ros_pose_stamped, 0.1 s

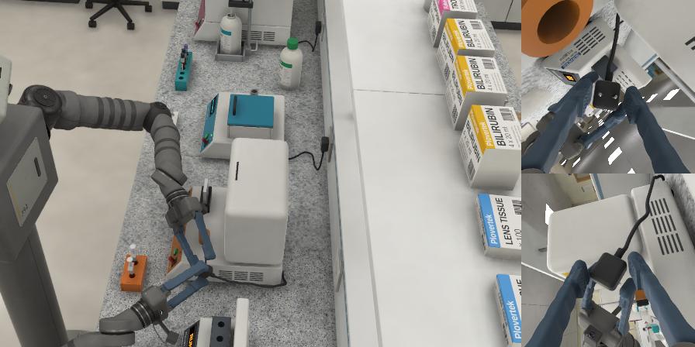R 573 -99 152, 64 77 4, -2 7 -100, 51. L 567 -54 158, 53 -77 -34, 61 7 79, 41. Camera 813 -1083 1478, -8 72 -69, 99 15 5
right_pose: {position: {x: 0.5733, y: -0.0995, z: 0.1523}, orientation: {x: -0.643, y: 0.256, z: -0.223, w: 0.687}}
right_gripper: {position: 0.0509}
left_pose: {position: {x: 0.5672, y: -0.0544, z: 0.1580}, orientation: {x: 0.680, y: 0.457, z: 0.008, w: 0.573}}
left_gripper: {position: 0.0405}

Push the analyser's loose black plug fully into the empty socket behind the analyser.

right_pose: {position: {x: 0.5728, y: -0.0998, z: 0.1525}, orientation: {x: -0.642, y: 0.256, z: -0.224, w: 0.687}}
right_gripper: {position: 0.0411}
left_pose: {position: {x: 0.5673, y: -0.0543, z: 0.1580}, orientation: {x: 0.681, y: 0.456, z: 0.007, w: 0.573}}
left_gripper: {position: 0.0005}
